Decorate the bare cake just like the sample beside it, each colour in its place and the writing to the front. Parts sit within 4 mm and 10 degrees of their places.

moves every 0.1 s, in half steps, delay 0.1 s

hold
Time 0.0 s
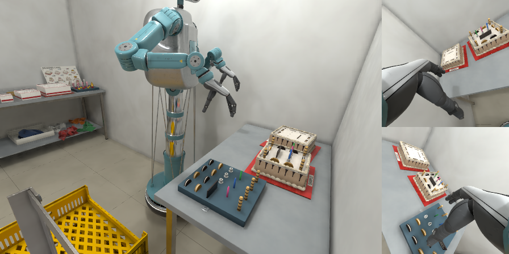C522 R532557441500600500598500479096t515488623i521606624m504606625e437508456 L560552548500600500402500521096t515512623i521394624m504394625e514540613

Le512498506
Le530494514
Le539492518
hold
hold
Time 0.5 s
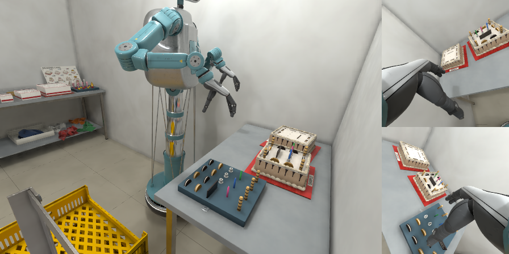C522 R532557441500600500598500479096t515488623i521606624m504606625e437508456 L561552548500600500402500521096t515512623i521394624m504394625e520539616

hold
B500500499
B501499494
B502497486
B503495478
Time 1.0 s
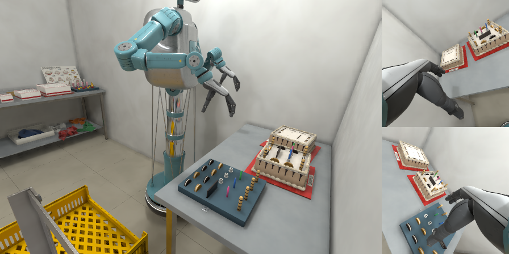C522 R530557439500600500597500477096t515488623i521606624m504606625e435508457 L560552546500600500403500523096t515512623i521394624m504394625e521539614

B504494469
B505493461
B506491453
B507489447
B508488441
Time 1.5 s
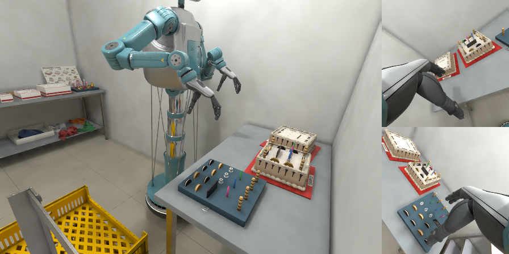C522 R510557428500600500593500462096t515488623i521606624m504606625e419508460 L557552528500600500407500538096t515512623i521394624m504394625e529539602

B509487435
B509486430
B509485426
B510484422
B510484420
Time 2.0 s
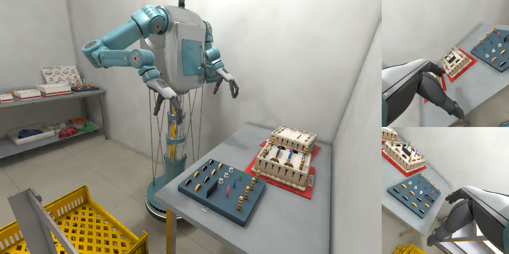C522 R473557415500600500579500439096t515488623i521606624m504606625e394508470 L545552499500600500421500562096t515512623i521394624m504394625e538539577

B510484419
B510484419
B510484420
B510484421
B510484424
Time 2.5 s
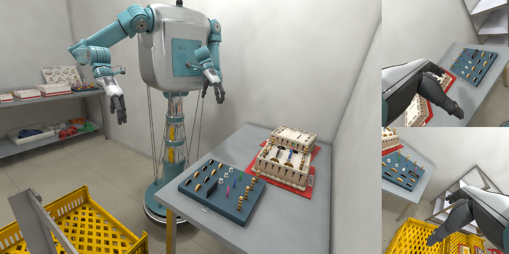C522 R428557414500600500556500417096t515488623i521606624m504606625e370508491 L522552472500600500444500583096t515512623i521394624m504394625e539539549

B509485427
B509486431
B508488436
B507489442
B507490448
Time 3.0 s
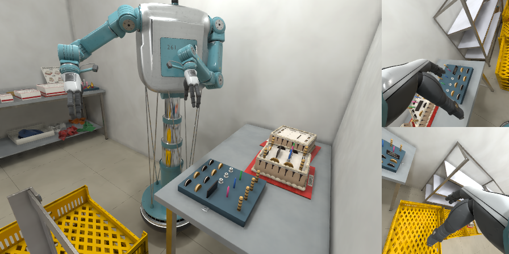C522 R389557424500600500531500405096t515488623i521606624m504606625e355508512 L496552454500600500469500595096t515512623i521394624m504394625e534539525

B506491455
B505492463
B504494472
B503496480
B502498488
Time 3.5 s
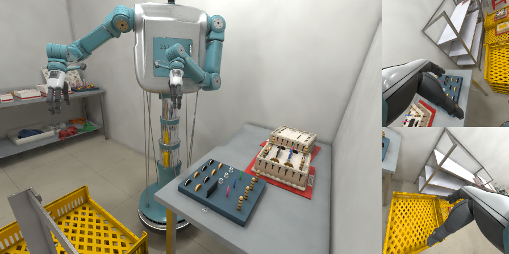C522 R374557431500600500521500402096t515488623i521606624m504606625e350508524 L484552449500600500479500598096t515512623i521394624m504394625e529539514

hold
hold
hold
hold
hold
hold
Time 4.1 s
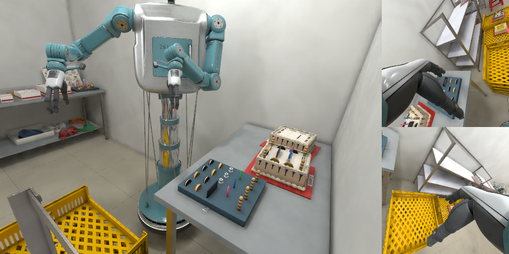C522 R373557432500600500520500402096t515488623i521606624m504606625e350508525 L483552449500600500480500598096t515512623i521394624m504394625e529539513

Li499500500m500510500
Li497500500m500534493
Li495500500m501555471
Li495500500m502551457
Lm502529460
hold
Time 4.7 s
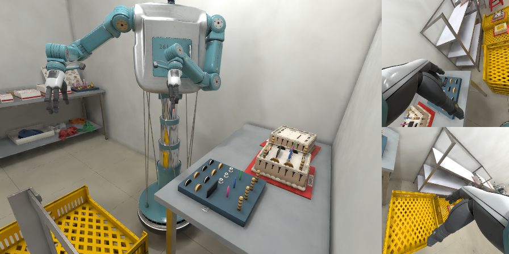C522 R373557432500600500520500402096t515488623i521606624m504606625e350508525 L483552449500600500480500598072t515512623i516395624m506454586e529539513

Lm500503491
Lm500501494
hold
hold
hold
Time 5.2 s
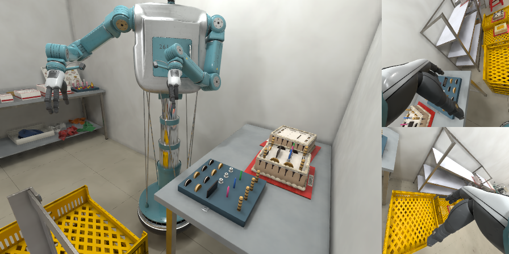C522 R373557432500600500520500402096t515488623i521606624m504606625e350508525 L483552449500600500480500598071t515512623i515395624m506457574e529539513

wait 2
Lt500497501i500509502
Lt500491502i500514502
Lt500489501i500516501
Lt500489501i500512500
Lt500490500i500511500
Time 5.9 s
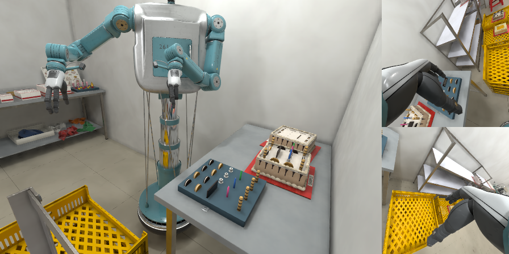C522 R373557432500600500520500402096t515488623i521606624m504606625e350508525 L483552449500600500480500598050t515500625i515413625m506457574e529539513

Lt500490500i500512500
Lt500490500i500512500
Lt500490500i500511500
Lt500490500i500512500
L500500500500502500500t500491500i500511500
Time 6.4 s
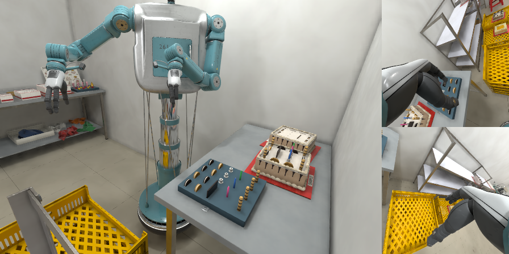C522 R373557432500600500520500402096t515488623i521606624m504606625e350508525 L483552449500600500480500598030t515487625i515428626m506457574e529539513

L498498498t500491500i500506500
L490496494498504502500t500490500i500504500e505494487
L481494490497506503500t500489500e511490475
L474494485497508503500t500494499i500508498e515484464
L470494484497510503500t500499500i500501500e519478455
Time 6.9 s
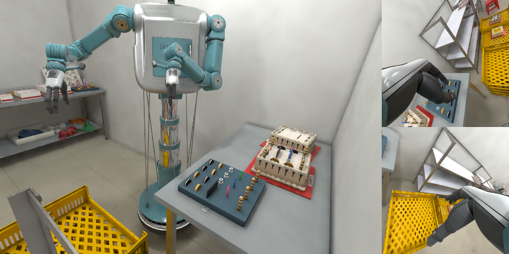C522 R373557432500600500520500402096t515488623i521606624m504606625e350508525 L479551447498600498485502599012t515473625i516436626m506457574e530537508

L467494483499512504500t500499500i500501500e523472446
L469496480499512504500t500489498i501508498m500500499e525464439
L475498479500510502500t500496500i500499500m500499500e528454434
L485502479504506499500i499497500e532444431
L497506476506504499500i499494501m500500501e535434429
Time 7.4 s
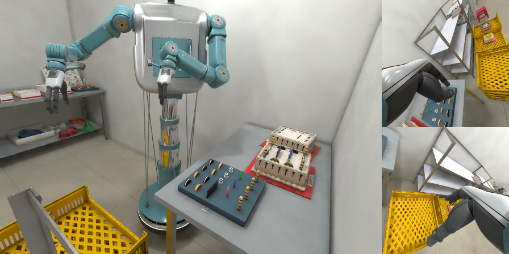C522 R373557432500600500520500402096t515488623i521606624m504606625e350508525 L472550442497600498494501600006t515468624i516439625m506456574e537526492

L512508471507498496500e538424430
L529508467509492494500e537416434
L547506461508484492500e536408439
L566500455508476492500e535402447
L579490450508468492500e533398456
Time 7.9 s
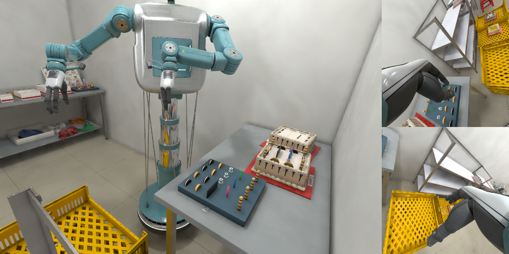C522 R373557432500600500520500402096t515488623i521606624m504606625e350508525 L484552431504600506480495598008t515470625i515437625m506456575e547503475

L590480445507462492500e531396464
L596470446503458493500e529398473
L597460448499454496500e527398482
L595452450495452497500e520406489
L590446453494454499500e518412496
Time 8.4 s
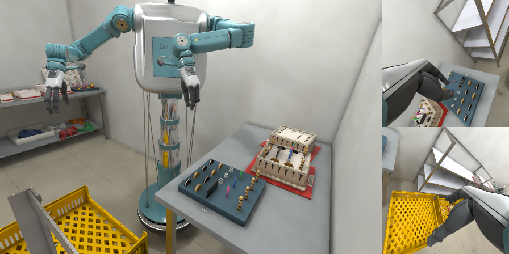C522 R373557432500600500520500402096t515488623i521606624m504606625e350508525 L507544418505600508446496584008t515470625i515437625m506456575e554476469

L583444461492458502500e519424502
L573446467492462502500e515432505
L562452474492466502500e508440507
L549460479492474502500e508456507
L534470486494482501500e508472507
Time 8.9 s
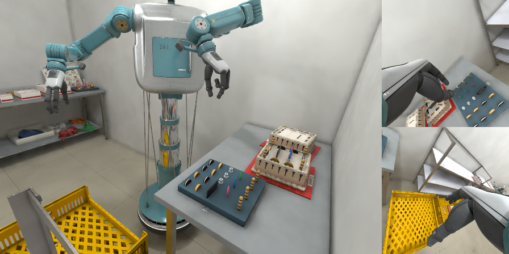C522 R373557432500600500520500402096t515488623i521606624m504606625e350508525 L525531410501600502421499562008t515470625i515437625m506456575e558460470

L519482494496488501500e503482503
L508494498
hold
hold
hold
R500502500 L498504500
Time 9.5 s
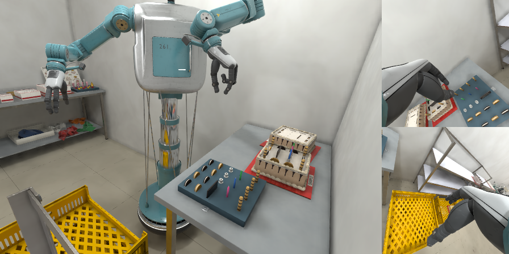C522 R373557432500600500520500402096t515488623i521606624m504606625e350508525 L528528409500600500418500557008t515470625i515437625m506456575e559457471

R500508500e502512500 L498510500e506524499
R500518500e502524502 L500518500e512548499
R500528500e502534502 L500528500e515562501
R500536500e502542500 L502538500e512568499
R500546500e504548499 L500548500e510574498
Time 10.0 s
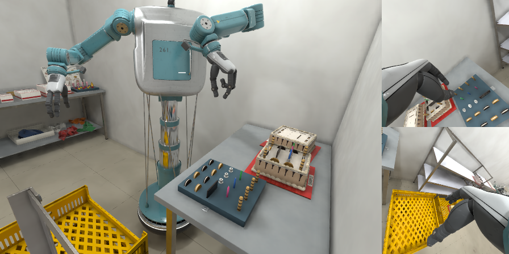C522 R373564432500600500520500402096t515488623i521606624m504606625e350515525 L528536409500600500418500558008t515470625i515437625m506456575e561469470

R500554500e506550501 L500554500e508580498
R500552500e504546501 L500550498e506574499
R500548500e504544499 L500548500e506568499
R500542500e502542500 L500542500e506560499
R500540500e502542500 L500542500e505558497
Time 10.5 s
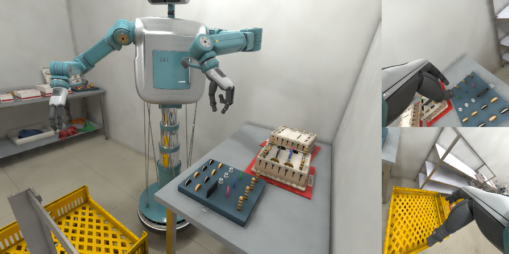C522 R373577432500600500520500402096t515488623i521606624m504606625e351527525 L528548409500600500418500558008t515470625i515437625m506456575e563488470

R500542500e502544500 L500542500e503560497
R500544500e504546499 L500544500e503562497
R500542500e502544500 L500542500e503558497
R500542500e502544500 L500544500e503560497
R500544500e502544500 L500546500e503562497
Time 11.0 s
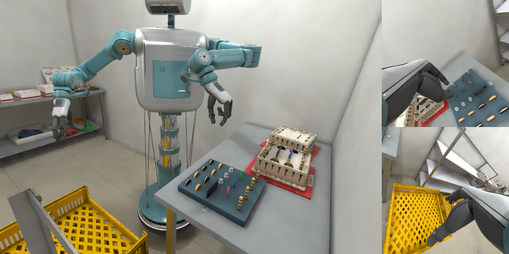C522 R373589432500600500520500402096t515488623i521606624m504606625e352539525 L528560409500600500418500558008t515470625i515437625m506456575e564504469

R500546500e504544499 L500546500e503564497
R500542500e502542500 L500542500e503560497
R500540500e502542500 L500540500e503558495
R500544500e504544499 L500544500e503562495
R500544500e504544499 L500544500e503564495
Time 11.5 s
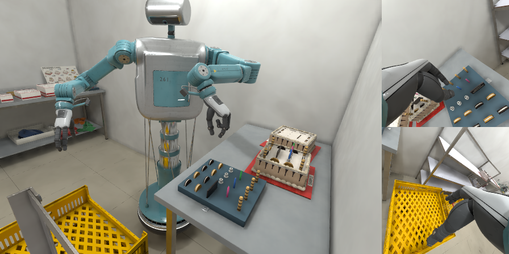C522 R373601432500600500520500402096t515488623i521606624m504606625e353550526 L528572409500600500418500558008t515470625i515437625m506456575e565521468

R500542500e504544499 L500542498e503564495
R500544500e504544499 L500544500e501566496
R500542500e504542499 L500542500e501564496
R500540500e504540499 L500540500e501564496
R500538500e504540499 L500538500e499566496
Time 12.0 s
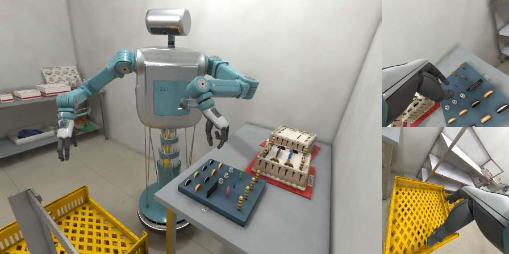C522 R373611432500600500520500402096t515488623i521606624m504606625e354562526 L528582409500600500418500558008t515470625i515437625m506456575e566538467

R500532500e502538500 L500532500e499566496
R500524500e502532500 L498524500e497558495
R500514500e502522502 L500514500e496544499
L500504502e496524501
L500500502
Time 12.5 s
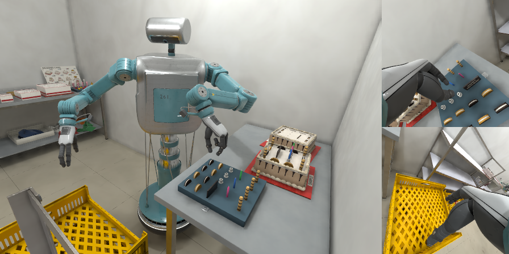C522 R373616432500600500520500402096t515488623i521606624m504606625e354569526 L528587409500600500418500558008t515470625i515437625m506456575e565551466

hold
hold
L496520501e502500502
L493540504e502498502
L491558506e502498502
L490570508e499510504
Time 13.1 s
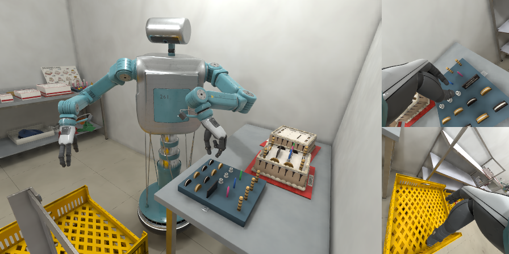C522 R373616432500600500520500402096t515488623i521606624m504606625e354568526 L527592409500600500418500558008t515470625i515437625m506456575e565551467

L490582508e493528508
L488586509e488538509
L488578509e488536509
L491566506
L495552503
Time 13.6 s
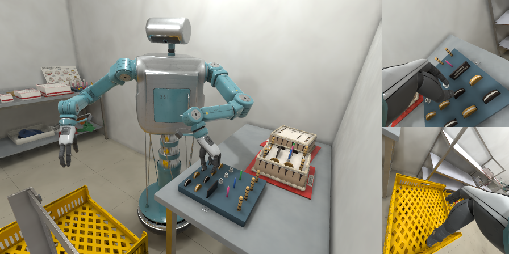C522 R373616432500600500520500402096t515488623i521606624m504606625e354569526 L524613411500600500418500558008t515470625i515437625m506456575e562559469

L498538502
L500522500
L500512500
L500504500
hold
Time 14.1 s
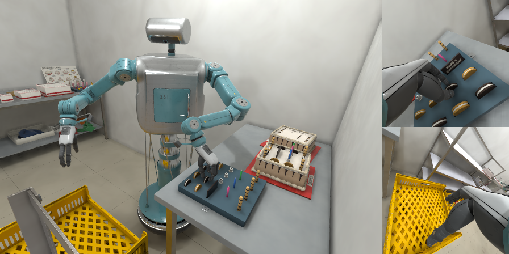C522 R373616432500600500520500402096t515488623i521606624m504606625e354569526 L523620412500600500418500558008t515470625i515437625m506456575e561562470

hold
Lt500494500i500504501
L500498500
Lt500494500i501505500
Lt500494500i501508500
Lt500495500
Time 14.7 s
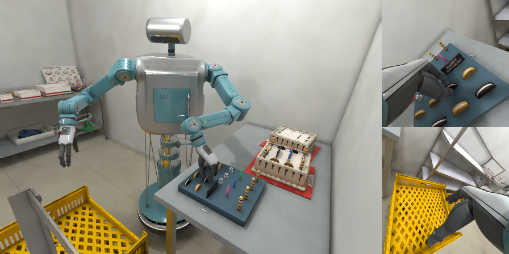C522 R373616432500600500520500402096t515488623i521606624m504606625e354569526 L523620412500600500418500558000t515464625i516442626m506457574e561562469

Lt500498499i500503499
Lt500494498i501507497m500500499
Lt501489496i502510495m500500497
Lt501485495i502510495
L500498500m500500497
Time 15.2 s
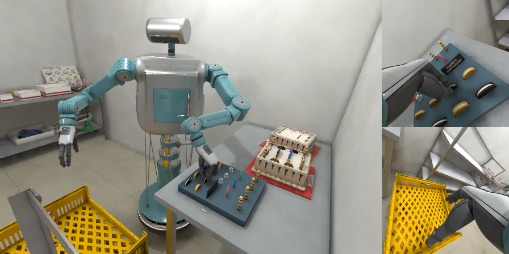C522 R373616432500600500520500402096t515488623i521606624m504606625e354569526 L523620412500600500418500558000t515463625i516444626m506457572e561562469

L500484500t501484495i502514495m500500497
L502466502i502516495m500500497
L509446504
L516432509t502486496m500500497e528466498
L535422521
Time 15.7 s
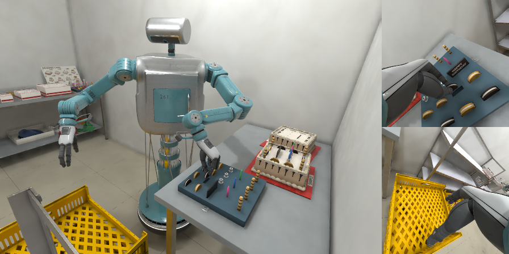C522 R373616432500600500520500402096t515488623i521606624m504606625e354569526 L525609413500600500418500558000t514462625i516444626m506456568e565557469

L558416532500502500500m500500497e567448518
L579424544e589424531
L592436553m500500497e594426547
L599448558e593448567
L604458561502502500500e589466585
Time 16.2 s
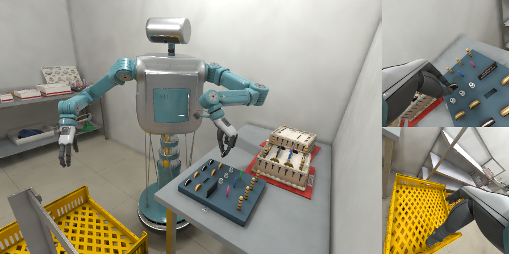C522 R373616432500600500520500402096t515488623i521606624m504606625e354569526 L546591425500600499419500559000t515462625i516444626m506456564e587542480

L606466562m500499498e584472600
L608474562502502500500e573472609
L608478562502502500500e563472617
L608482562502502500500e553472626
L609484564502502500500e539476631
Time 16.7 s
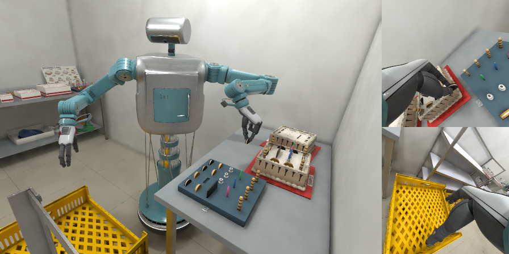C522 R373616432500600500520500402096t515488623i521606624m504606625e354568526 L574583441500600500420500560000t515462625i516444626m506455563e605534510

L610488563
L610490563500502500500
L610492563500502500500
L609494564500502500500
L610496563500502500500
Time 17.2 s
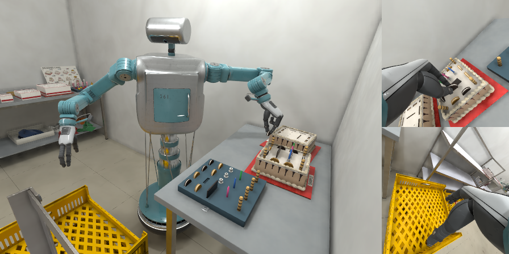C522 R373616432500600500520500402096t515488623i521606624m504606625e354568526 L606581460500600500422499562000t515462625i516444626m506455563e608527543

L610498563500502500500
L610498563500502500500e476482575
L609500564500502500500e476486565
L609502564500502498500e478490550
L609506564500502498500e483492535
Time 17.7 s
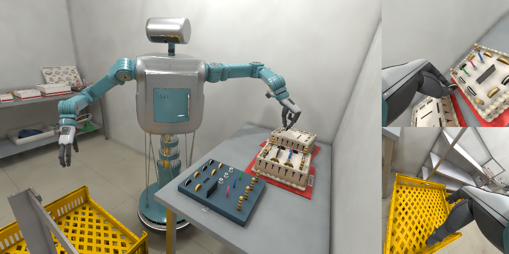C522 R373616432500600500520500402096t515488623i521606624m504606625e354569526 L633581475500600500423500564000t515462625i516444626m506455563e602522563

L610508562500502500500t504485495e489494523
L609514564e494498512
L609516564500502498500e498502502
L606522562e506510490
L603530559502502498500e512516479
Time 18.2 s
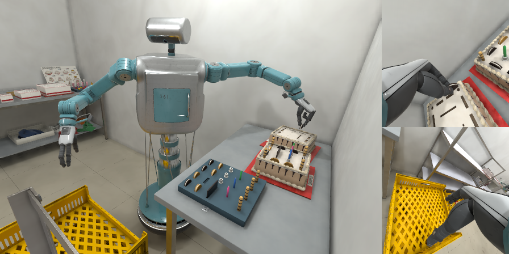C522 R373616432500600500520500402096t515488623i521606624m504606625e354569526 L661585492499600500424500565000t516462625i516444626m506455563e601522565

L594538553
L582546547500502500500
L564552537
L544554525
L526548515502500498500t502485495
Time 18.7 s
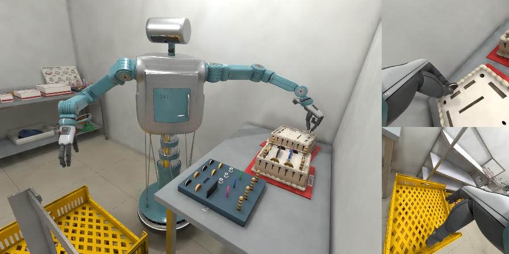C522 R373616432500600500520500402096t515488623i521606624m504606625e354568526 L681598504499600500425500566000t516462625i516444626m506455563e605528555

L512540508
L503526503
L500512500
hold
L500502500
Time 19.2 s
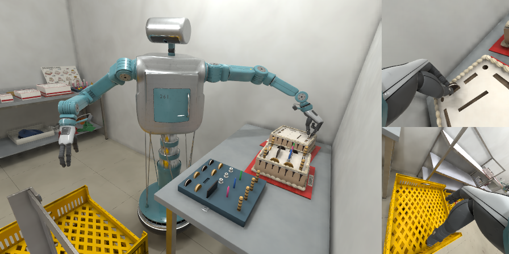C522 R373616432500600500520500402096t515488623i521606624m504606625e354568526 L682603504500600500425500566000t516462625i516444626m506455563e606529552

hold
L500500500
hold
L498502502500504500500
L498504502500508500500
L500508502500508500500
L500510500
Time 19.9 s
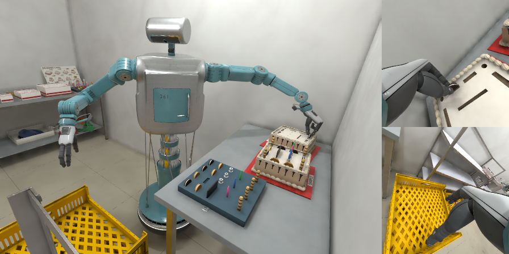C522 R373616432500600500520500402096t515488623i521606624m504606625e354568526 L682604505500600500427500568000t516462625i516444626m506455563e606530551

L500510500
L500512502
L500510500t501485495
hold
hold
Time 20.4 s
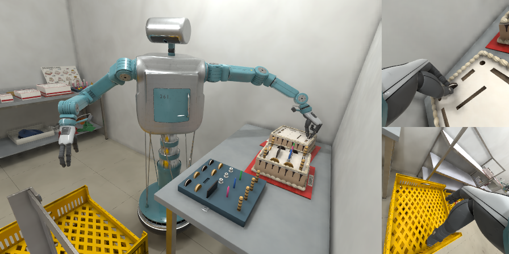C522 R373616432500600500520500402096t515488623i521606624m504606625e354568526 L682606505500600500428500569000t515462625i516444626m506455563e606530550

hold
Lt501491497i502510497
L500500500500498500500t500498500i500502500
L498500502t500501500i500499500
L498498502t500502500i500499500
L498496502t500502499i500499499
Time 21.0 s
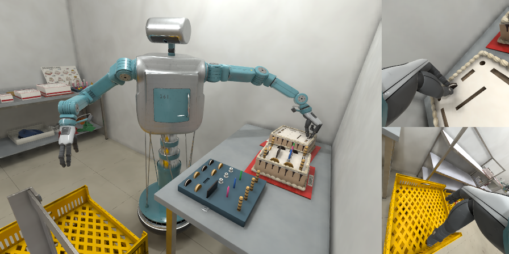C522 R373616432500600500520500402096t515488623i521606624m504606625e354568526 L682606505500600500427500569000t515464626i516443627m506455563e606530551

L498490502t500502500i499495500
L496474501t500505499i498488499m500501503
L493460497t501507499i499487497m500501506
L477448487t500505499i499492497m500501508
L457442475t500502500i500498499
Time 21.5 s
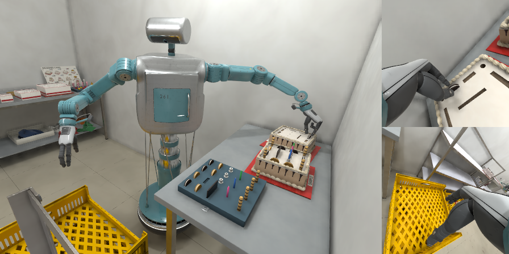C522 R373616432500600500520500402096t515488623i521606624m504606625e354568526 L681600505500600500427500568010t515470625i515435625m506456567e605528556

L436444463500498500500t500499500i500502501m500500502
L420452454i500503501m500500502e479474544
L409464449i500503500m500500502e483482535
L406474445498498500500
L404482446m500500502
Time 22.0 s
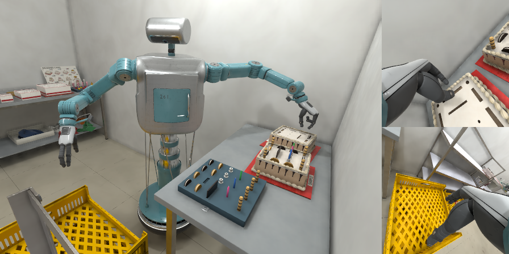C522 R373616432500600500520500402096t515488623i521606624m504606625e354568526 L661587493501600500426500568009t515470624i515435626m506457572e600521566

L402486446500498502500m500500502
L402488446500496502500
L402492446
L402494446500498502500m500499501
L402494446500498502500e515516474
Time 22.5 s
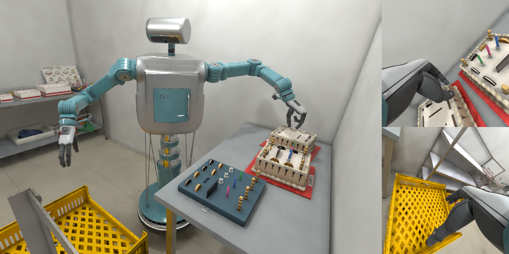C522 R373616432500600500520500402096t515488623i521606624m504606625e354568526 L635584479501600500425500566009t515470624i515436625m506457573e601520564

L400496447500496502500
L400498448
L400500448500498500500
L400502448500498500500
L400502448
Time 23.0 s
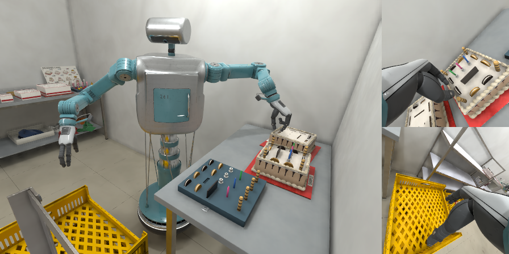C522 R373616432500600500520500402096t515488623i521606624m504606625e354569526 L606583464501600500423500564009t515470624i515436625m506456574e606525550

L401502450500496502500
L401504450
L400504448500498500500
L401506450500498500500e492530381
L401508450
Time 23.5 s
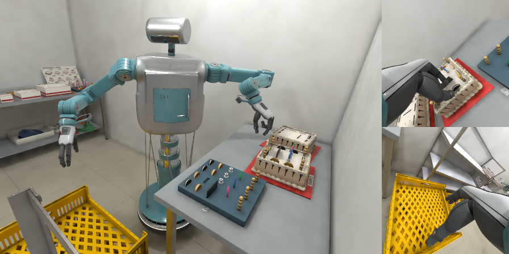C522 R373616432500600500520500402096t515488623i521606624m504606625e354569526 L582584452500600500421500562009t515470624i515436625m506456574e608533522

L401508450500498500500
L399512453500496500500
L399514453e446526385
L399516453500498502500e439504391
L399518453e429484395
